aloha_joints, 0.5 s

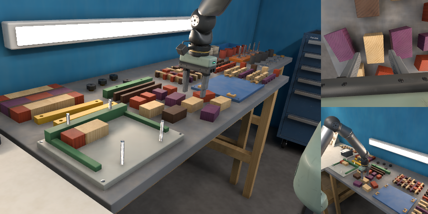R joints 6 34 -3 112 4 35 -101, 512 -76 64, 0 0 -100, 100 -3 0, 58. Torso joints 515. Base. Camera 100 683 351, 54 -75 -38, -79 -60 7
[0.113, 0.585, -0.059, 1.950, 0.061, 0.606, -1.758, 0.52, 0.515, 0.000, 0.000, 0.000]

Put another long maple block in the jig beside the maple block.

[0.114, 0.610, -0.057, 1.952, 0.060, 0.579, -1.757, 0.52, 0.515, 0.000, 0.000, 0.000]
